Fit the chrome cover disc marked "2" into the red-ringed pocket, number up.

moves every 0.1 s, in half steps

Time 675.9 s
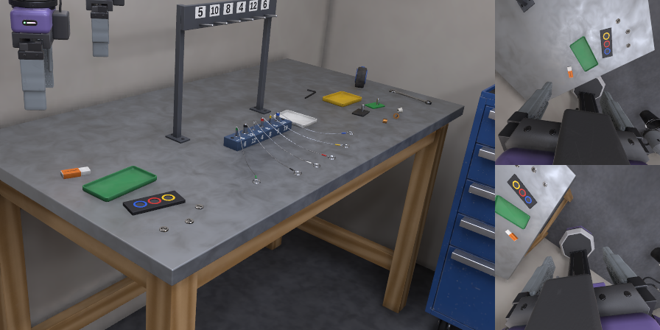C524 R432572453500600500519500402094e392516379 L436574535500600500519500402094e357526561

hold
L504504495500504500500
L508514489500512500492
L518528479500522500500
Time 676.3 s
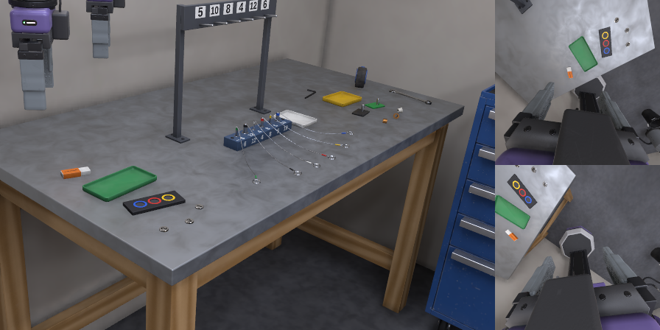C524 R432572453500600500519500402094e392516379 L437575533500600500515500401086e358526561

L526544467500532500495
L534554458500540500500
L536558454500544500494
L536558454500546500500
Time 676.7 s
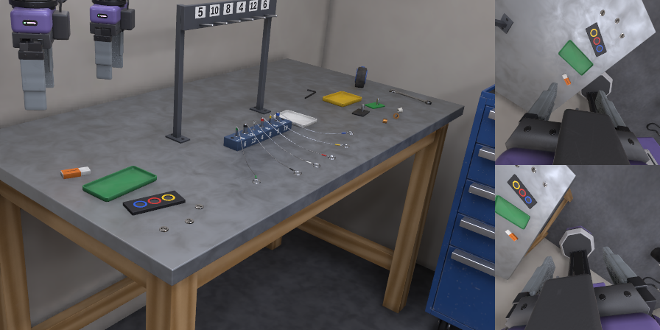C524 R432572453500600500519500402094e392516379 L442583527499600500494500400075e365529560

L536558454498546499495e550532492
L536558454498546499500e550534490
L536558454498544499494e549536487
L536558457501544498500e549534481
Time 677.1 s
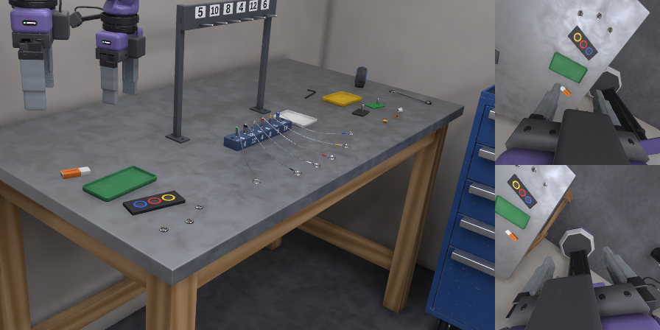C524 R432572453500600500519500402094e392516379 L449594518499600500464500407064e374535557

L536556454501544498495e549536481
L536556454501544498500
L536558454498544499494
L538558456498546499500
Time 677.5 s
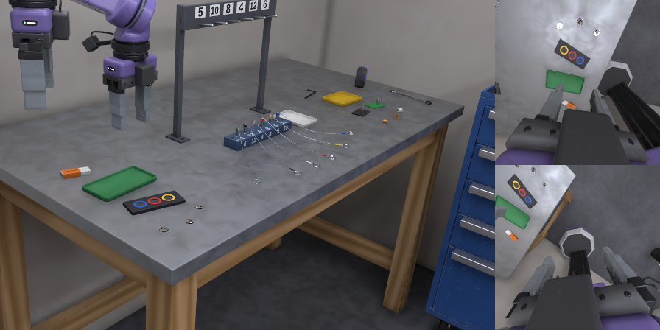C524 R432572453500600500519500402094e392516379 L456605510499600500440500420053e383541553

L538558456498546499495
L536556454500546497500
L536558454501544498495
L536558454501544498500
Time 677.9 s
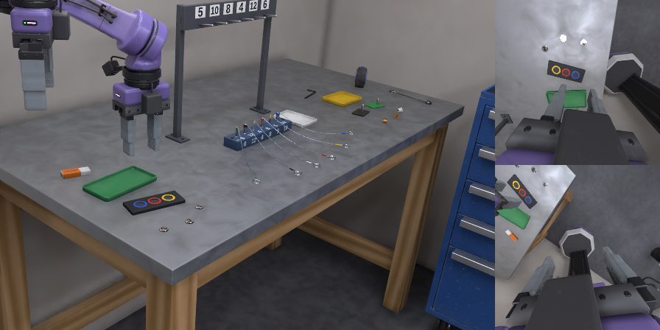C524 R432572453500600500519500402094e392516379 L461614503500600500422500437043e390548547

L536558454500544500494
L536558457498544499500e536552462
L534556458498544499495e533554462
L533554462500544497500e526552465
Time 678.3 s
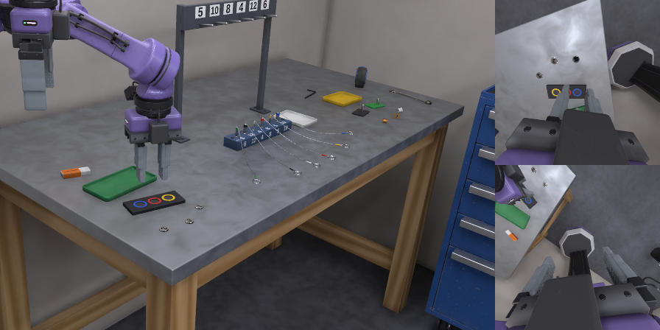C524 R432572453500600500519500402094e392516379 L468624496499600500408499460032e397557540

L529552464500544497500e526550462
L528556466501534498500
L528562466501520498500
L524560471
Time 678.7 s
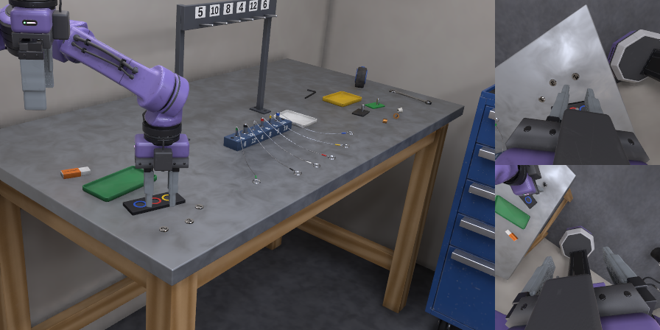C524 R432572453500600500519500402094e392516379 L473635488500600500402500481032e402565532

L518550479
L511532488
hold
hold
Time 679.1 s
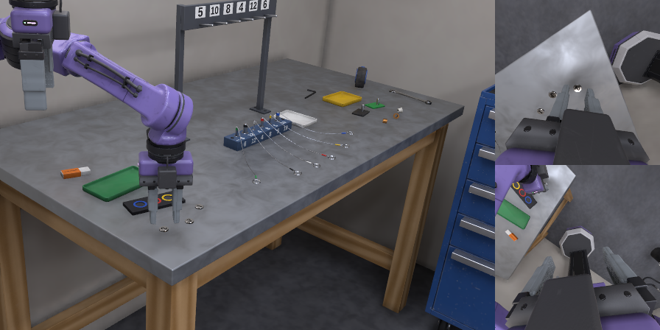C524 R432572453500600500519500402094e392516379 L475641486500600500402500481032e403570527

hold
hold
L500502500
L499510502
L498520503
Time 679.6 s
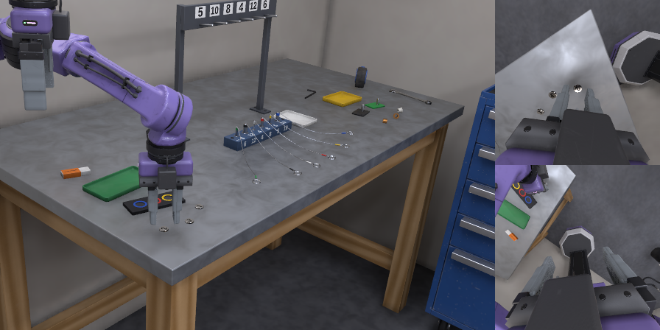C524 R432572453500600500519500402094e392516379 L475642486500600500402500481032e403570527

L498526503
L500526503
L502522501
L500516500
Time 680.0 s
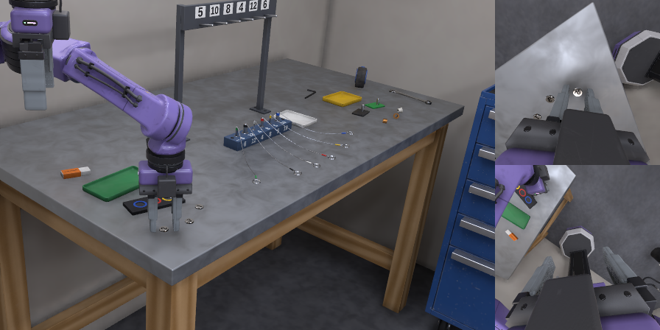C524 R432572453500600500519500402094e392516379 L475646487500600500402500481032e403572527

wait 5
L500500500
L500498500
hold
hold
hold
L500498500
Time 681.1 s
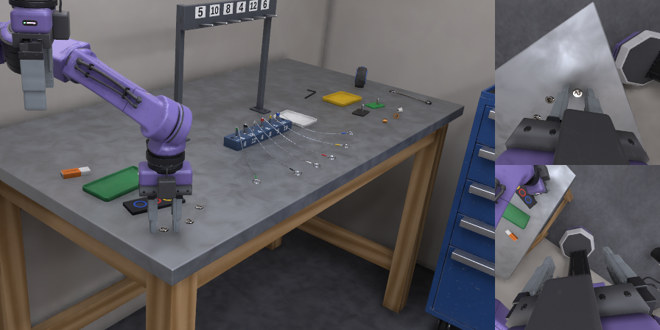C524 R432572453500600500519500402094e392516379 L475646487500600500402500481032e403572526

hold
hold
L500500500500500500482
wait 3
L498500499500500500496
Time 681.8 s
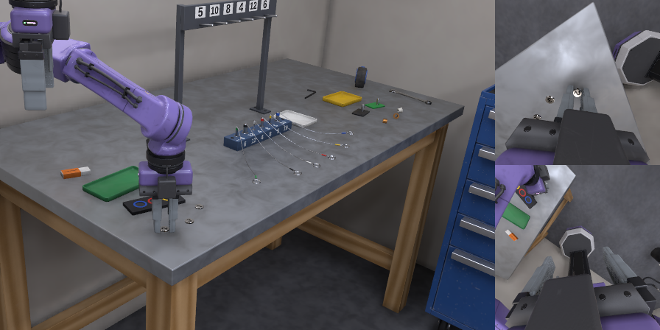C524 R432572453500600500519500402094e392516379 L475646487500600500402500481017e403572526

hold
hold
hold
L499486502
L498472506
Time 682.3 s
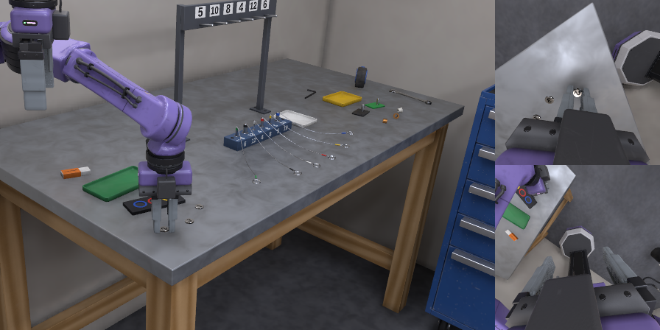C524 R432572453500600500519500402094e392516379 L475646487500600500402500481017e403572527

L493460527e492480534
L484460553
L472472586
L465486606499500502500
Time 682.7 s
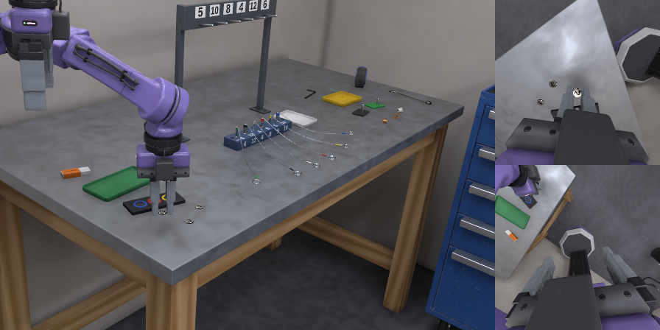C524 R432572453500600500519500402094e392516379 L473640492501600501402501481017e401567535

L466500604
L473508584e469502569
L482518551e482512541
L490522527e491516523
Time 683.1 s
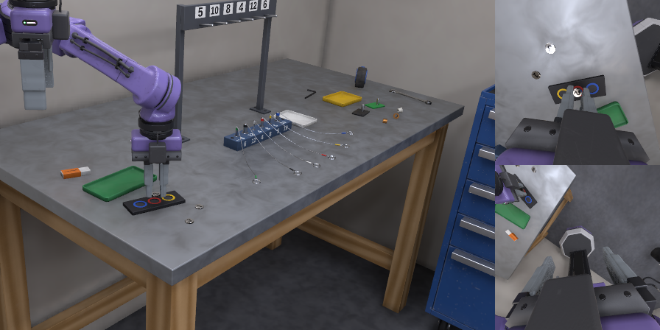C524 R432572453500600500519500402094e392516379 L468639509501600500402501481017e395566549

L497518510e498508506
Le499502502
L499502502
hold
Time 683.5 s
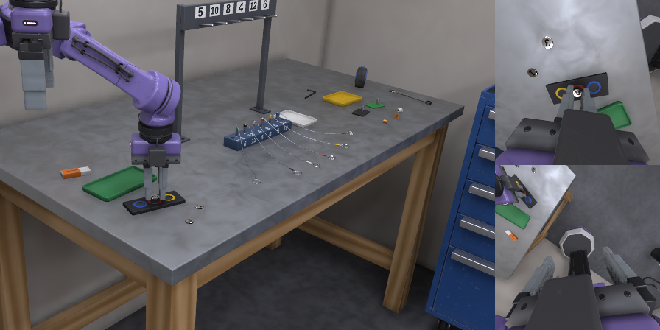C524 R432572453500600500519500402094e392516379 L467642511500600500402500481017e395567550

hold
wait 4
L500504500
L500508500
L500510500
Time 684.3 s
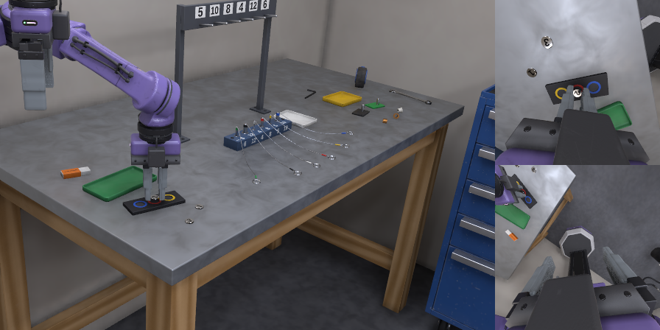C524 R432572453500600500519500402094e392516379 L467643511500600500402500481017e395567550

L500508500
L500506500
L500506500
hold
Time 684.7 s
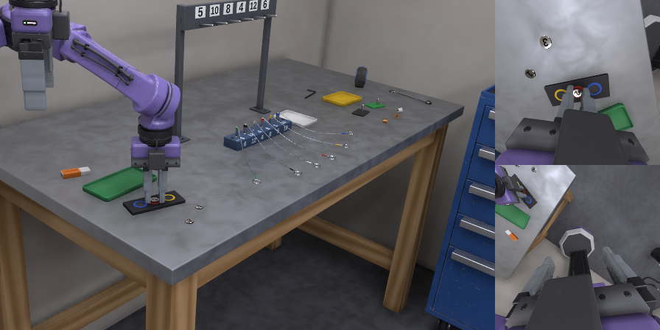C524 R432572453500600500519500402094e392516379 L467644511500600500402500481017e395568549

hold
hold
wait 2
L500500500500500500510
L500498500500500500511
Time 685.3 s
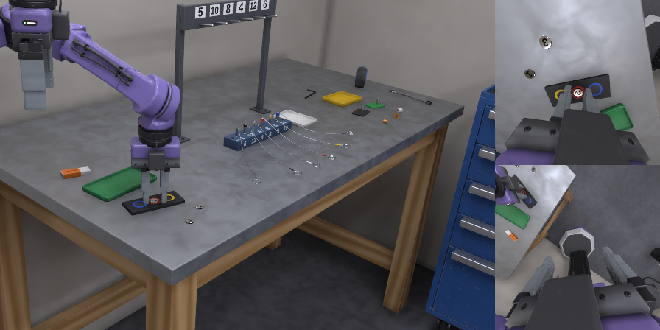C524 R432572453500600500519500402094e392516379 L467644511500600500402500481028e395568549

hold
hold
L500490500
L500476500500500500522
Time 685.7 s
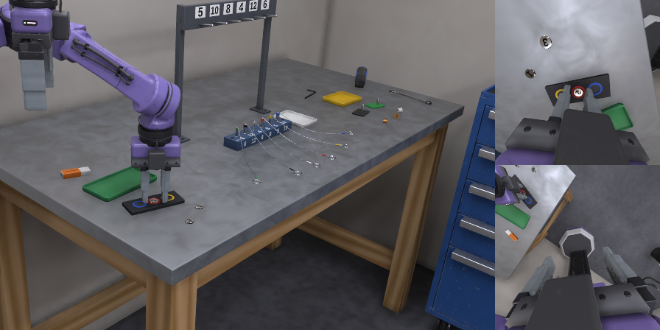C524 R432572453500600500519500402094e392516379 L467643511500600500402500481043e395568549

L500454500
L498436499500500500532
L498416499
L498406499500500500514e488460503
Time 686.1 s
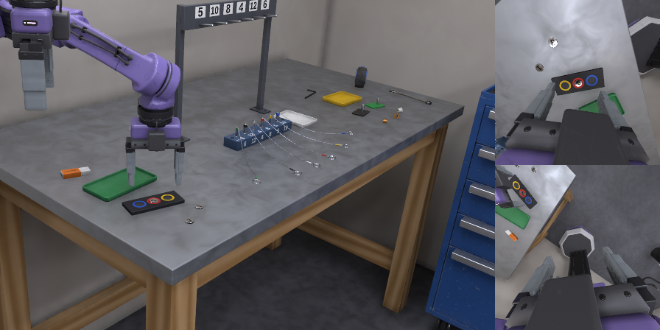C524 R432572453500600500519500402094e392516379 L467632511500600500402500481093e394562550

L500418500
L500442500
L500472500
hold
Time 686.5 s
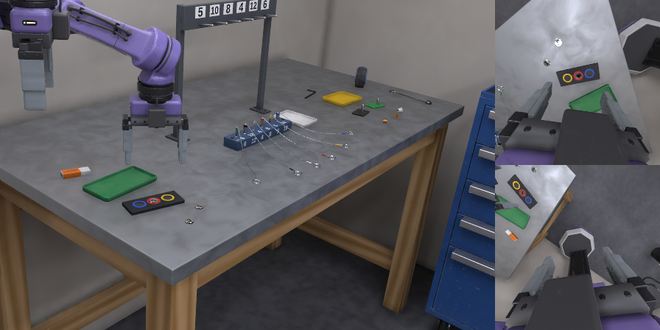C524 R432572453500600500519500402094e392516379 L467622511500600500402500481094e393557550

hold
L500500500
hold
hold
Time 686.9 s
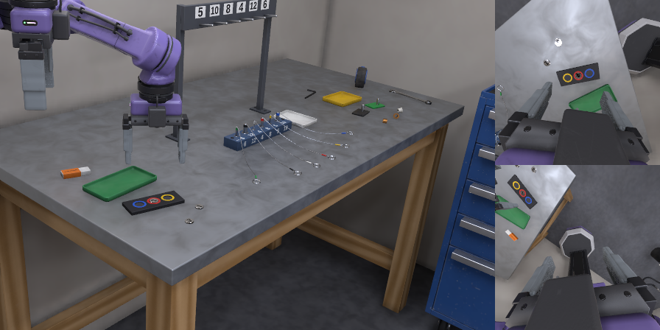C524 R432572453500600500519500402094e392516379 L467622511500600500402500481094e393557550

hold
hold
hold
hold
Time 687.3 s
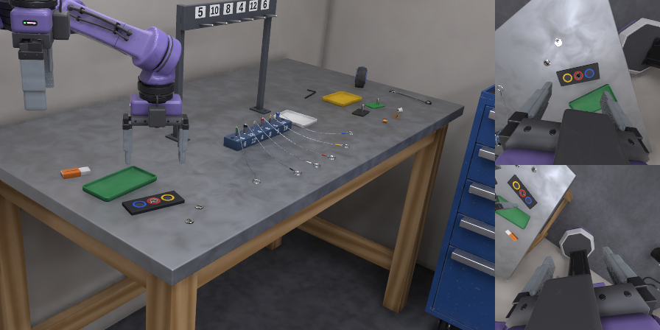C524 R432572453500600500519500402094e392516379 L467622511500600500402500481094e393557550

done
